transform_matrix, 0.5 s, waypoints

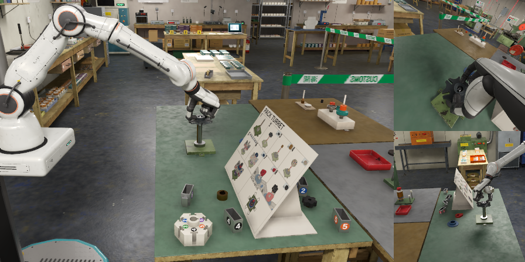R 727 248 1000, -14 25 -96, 86 50 1, 20, tips 25 38 154, 25 94 156, 9 64 89, -15 61 79, -31 59 72. Base. Camera 739 -1070 1489, -2 92 -38, 100 3 1
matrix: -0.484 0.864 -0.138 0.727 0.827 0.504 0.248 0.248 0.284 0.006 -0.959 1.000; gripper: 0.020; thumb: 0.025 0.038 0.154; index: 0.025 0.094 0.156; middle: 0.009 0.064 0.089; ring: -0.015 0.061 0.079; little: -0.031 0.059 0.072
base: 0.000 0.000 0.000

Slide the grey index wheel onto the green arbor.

matrix: -0.484 0.864 -0.138 0.727 0.828 0.503 0.248 0.248 0.284 0.005 -0.959 0.951; gripper: 0.005; thumb: 0.027 0.056 0.147; index: 0.028 0.077 0.149; ring: -0.014 0.060 0.079
